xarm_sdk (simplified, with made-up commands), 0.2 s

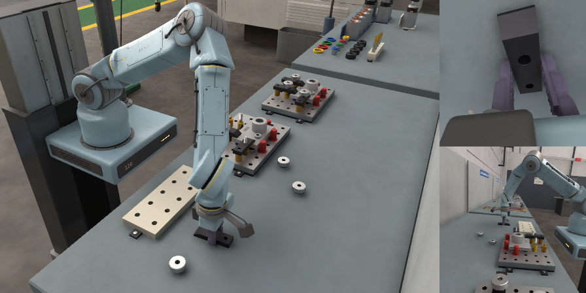R 559 -173 15, 1 0 -100, -9 100 0, 27. Base. Camera 871 -672 667, -42 72 -56, 86 51 0
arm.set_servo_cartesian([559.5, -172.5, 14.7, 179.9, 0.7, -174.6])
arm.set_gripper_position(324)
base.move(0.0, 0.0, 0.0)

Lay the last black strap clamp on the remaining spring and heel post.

arm.set_servo_cartesian([559.0, -171.6, 37.6, 179.9, 0.7, -174.6])
arm.set_gripper_position(0)
